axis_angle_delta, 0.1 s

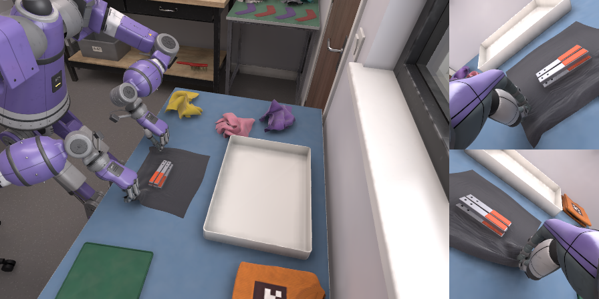R 389 -238 29, -2 -1 -100, 100 0 -2, 0, tips 14 46 121, 21 56 126, 3 53 124, -13 49 122. L 390 -17 29, -2 1 -100, -100 1 2, 0, tips 17 -53 119, 21 -58 126, 5 -45 121, -12 -50 122. Base. Camera 790 -712 762, -15 71 -69, 97 24 3

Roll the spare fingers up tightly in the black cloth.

right position: 0.5 0.1 0.7; rotation: 0.08 1.00 0.00 3.0; thumb: 0.6 2.9 -1.6; index: -0.1 -2.3 -1.1; middle: 0.2 -1.0 -0.5; ring: 0.0 0.1 0.0
left position: 0.5 -0.1 0.7; rotation: -0.08 1.00 0.00 3.0; thumb: 0.4 -2.2 -1.4; index: -0.2 2.5 -1.2; middle: 0.0 0.1 -0.1; ring: 0.0 0.1 0.0
base: 0.0 0.0 0.0
